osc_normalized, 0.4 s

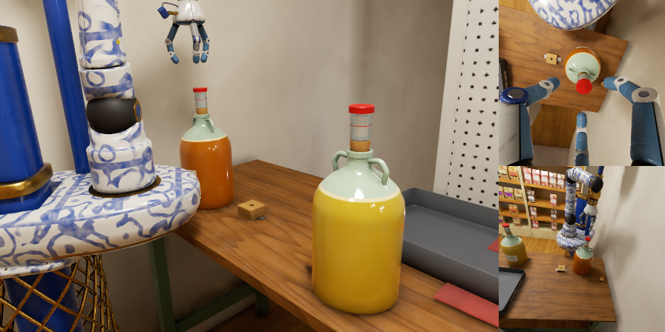R 246 253 1198, -2 1 -100, -21 98 1, 74, tips 0 -45 146, 39 22 147, -39 22 147. Base. Camera 205 -844 1208, 16 94 -30, 98 -19 -5

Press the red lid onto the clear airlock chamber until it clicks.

[-0.003, -0.005, 0.007, 0.000, 0.000, 0.000, -0.05, 0.000, 0.000, 0.000, 0.000, 0.000, 0.000, 0.000, 0.000, 0.000, 0.000, 0.000, 0.000]
